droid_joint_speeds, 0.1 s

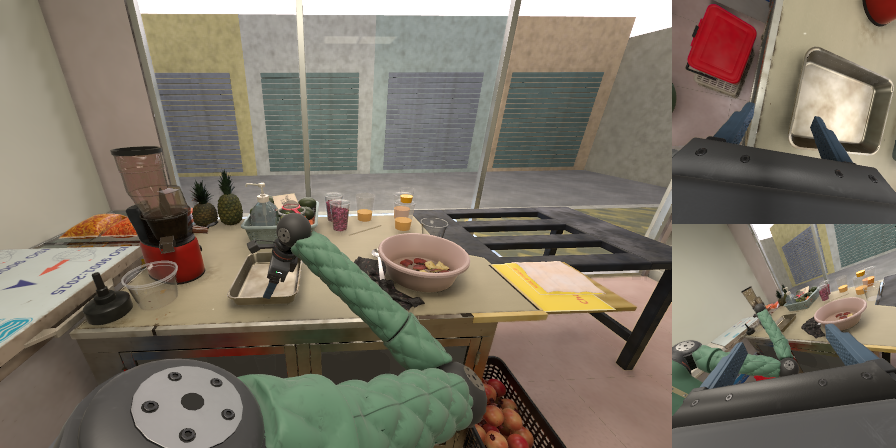R joints 53 37 -28 112 -58 61 -23, 702 -76 1217, -9 99 -7, 97 7 -21, 110. L joints 57 -5 69 129 105 95 -145, 368 721 935, -22 41 -89, 56 80 23, 80. Torso joints 596. Camera 119 73 1393, 56 73 -38, 79 -61 -1

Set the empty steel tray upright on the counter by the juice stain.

done
